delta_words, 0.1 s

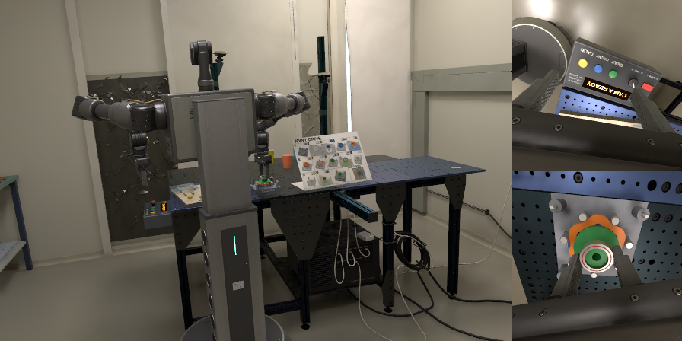R 12 494 2216, 0 100 0, -52 0 86, 43. L -582 425 1967, 0 100 0, -36 0 93, 102. Base. Camera 574, -1 20 98, 100 7 0

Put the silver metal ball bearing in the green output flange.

R down 5 close 11 L right 0 B500500500
